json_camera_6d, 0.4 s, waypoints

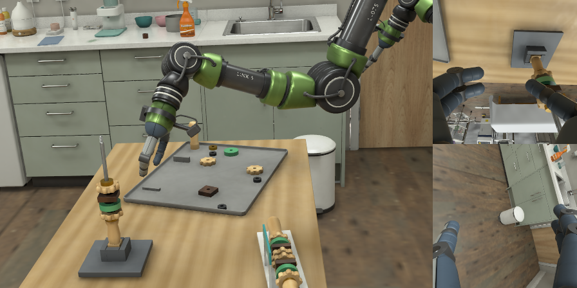R 481 -309 1978, -42 28 86, 15 -92 37, 126, tips 0 -75 146, 12 74 147, -12 74 147. L -148 51 1303, -28 88 37, -15 34 -93, 52, tips 0 35 133, 12 -34 134, -12 -33 133. Base. Camera 675, -6 -93 -35
{"right": {"position": [0.481, -0.309, 1.978], "rotation": [-0.895, -0.280, -0.347, 0.145, -0.919, 0.366], "gripper": 0.126, "thumb": [0.000, -0.075, 0.146], "index": [0.012, 0.074, 0.147], "middle": [-0.012, 0.074, 0.147]}, "left": {"position": [-0.148, 0.051, 1.303], "rotation": [0.947, 0.320, -0.037, -0.152, 0.342, -0.927], "gripper": 0.052, "thumb": [0.000, 0.035, 0.133], "index": [0.012, -0.034, 0.134], "middle": [-0.012, -0.033, 0.133]}, "base": [0.000, 0.000, 0.000]}

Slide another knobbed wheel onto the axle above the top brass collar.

{"right": {"position": [0.482, -0.310, 1.978], "rotation": [-0.895, -0.281, -0.347, 0.146, -0.919, 0.367], "gripper": 0.126, "thumb": [0.000, -0.075, 0.146], "index": [0.012, 0.074, 0.147], "middle": [-0.012, 0.074, 0.147]}, "left": {"position": [-0.105, 0.043, 1.456], "rotation": [0.950, 0.238, -0.200, -0.274, 0.338, -0.901], "gripper": 0.053, "thumb": [0.000, 0.036, 0.133], "index": [0.012, -0.035, 0.134], "middle": [-0.012, -0.034, 0.134]}, "base": [0.000, 0.000, 0.000]}
